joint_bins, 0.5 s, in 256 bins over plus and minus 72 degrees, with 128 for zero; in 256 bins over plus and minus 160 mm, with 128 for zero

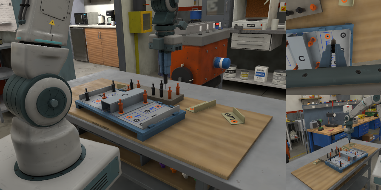R joints 14 15 -4 110 2 55 0, 479 -132 1044, 0 1 -100, -32 -95 -1, 8. Torso joints 528. Camera -271 -437 1254, 83 44 -35, 45 -89 -5

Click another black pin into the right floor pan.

133 133 126 139 130 113 120 0 128
